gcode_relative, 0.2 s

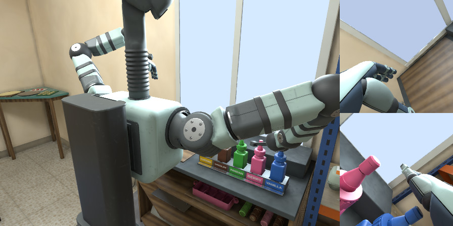R 519 -320 151, 47 0 -88, 88 -1 47, 25, tips 47 87 62, 22 121 82, 4 129 86, -15 122 82. L 441 330 394, 0 0 -100, -99 -17 0, 81, tips 13 10 103, 18 -89 104, 3 -89 105, -11 -90 102. Base. Camera -387 -489 593, 73 61 -32, 64 -77 -2

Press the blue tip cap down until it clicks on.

T1 G91 G1 X0.0 Y0.0 Z0.0 A-0.2 B-0.2 C-0.1 S24.9
